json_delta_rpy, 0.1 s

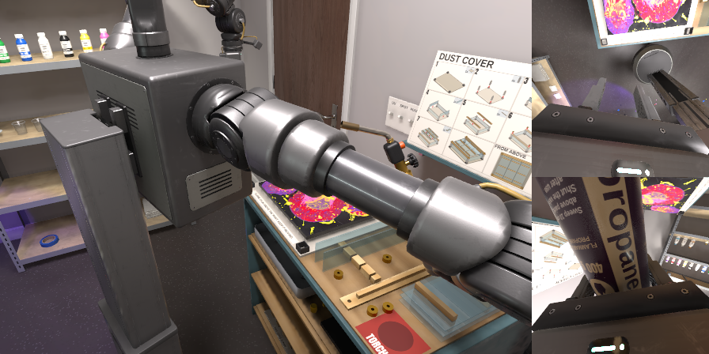R 454 -370 1141, 65 74 -17, -73 54 -43, 73. L 451 299 1305, 0 0 -100, -60 -80 0, 50. Base. Camera -233 -652 1588, 57 67 -48, 75 -66 -3

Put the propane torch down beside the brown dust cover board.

{"right": {"position": {"x": -17.7, "y": -9.5, "z": -8.3}, "rotation": {"roll": 3.2, "pitch": 2.9, "yaw": 3.2}, "grip": 0.58}}
